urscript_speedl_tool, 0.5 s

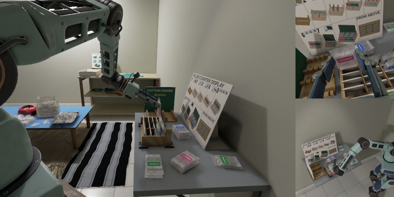R 51 249 768, 87 50 4, 5 -1 -100, 56. Base. Camera 400, 1 28 96, 100 -3 0

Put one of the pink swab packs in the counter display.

speedl(in_tool([-0.011, -0.001, 0.005, 0.00, -0.01, -0.03]), a=5)
rq_move(154)
set_base([0.000, 0.000, 0.000])
